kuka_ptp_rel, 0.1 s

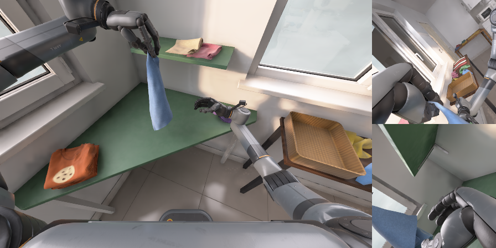R joints 24 22 -16 61 -52 69 172, 584 -68 977, -40 91 13, 91 41 0, 34, tips 16 21 123, 26 72 125, 6 72 125, -15 72 121. L joints 83 71 -71 77 -16 74 99, 559 107 1236, 0 -51 -86, 13 85 -51, 0, tips 11 -42 123, 23 -46 123, 6 -52 126, -13 -48 121. Torso joints 648. Base. Head 0 50. Camera 127 0 1397, 64 0 -77, 0 -100 0

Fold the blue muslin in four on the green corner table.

R: PTP_REL {A1 -0.01, A2 -0.08, A3 -0.08, A4 0.21, A5 -0.06, A6 -0.22, A7 0.10}
R: GRIP(34.3)
L: PTP_REL {A1 0.63, A2 -0.68, A3 -0.22, A4 -0.84, A5 -0.56, A6 1.74, A7 -0.54}
